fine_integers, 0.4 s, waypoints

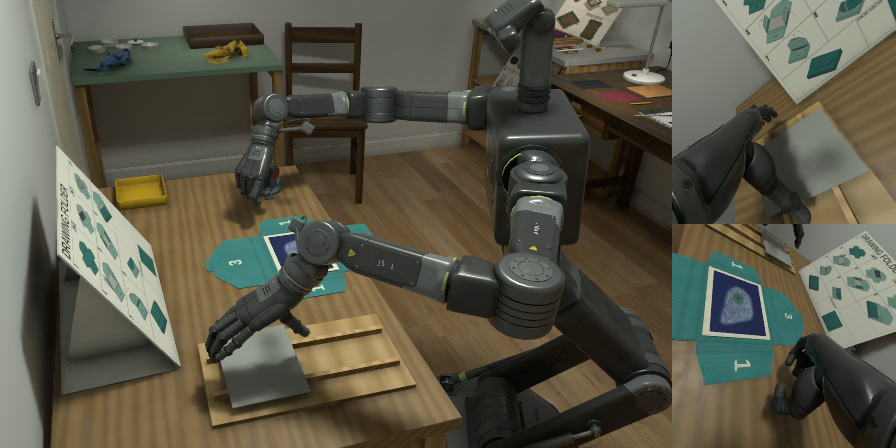R 610 -33 48, 0 0 -100, 19 98 0, 17, tips 17 24 106, 17 69 108, 6 44 74, -10 40 66, -22 39 60. L 501 490 63, 3 -2 -100, -91 -42 -2, 96, tips 15 32 111, 21 -125 112, 4 -125 113, -13 -126 109, -29 -119 91. Base. Camera 294 1321 783, 9 -86 -50, -99 -11 2
61009,-3338,4777,-3025,-31244,-28,1718,1737,2441,10625,1697,6922,10750,620,4397,7405,-998,3998,6626,-2152,3886,5993,50145,49028,6287,26456,-16874,537,9600,1524,3151,11138,2119,-12498,11177,411,-12545,11271,-1278,-12566,10910,-2870,-11862,9072,0,0,0

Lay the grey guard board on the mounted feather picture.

61006,-3322,4793,-3026,-31245,-19,1763,1741,2421,10632,1704,6954,10769,636,4366,7502,-955,4018,6563,-2071,3869,6004,50145,49028,3087,26476,-16869,544,9600,1479,3136,11175,2115,-12503,11172,417,-12501,11302,-1271,-12570,10904,-2943,-12084,8758,35,-37,-2
